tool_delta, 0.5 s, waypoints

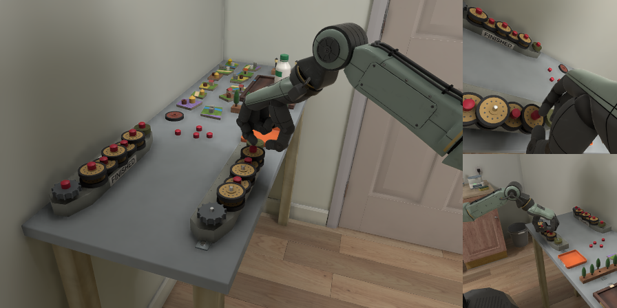R 77 385 692, -1 100 0, -74 -1 67, 10, tips 22 36 128, 22 78 136, 8 52 89, -13 48 80. Base. Camera 1198, 2 51 86, 100 -3 0

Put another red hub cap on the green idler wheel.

R491566493501500502500t500500500i501499495m500500500r500500499 B500500500
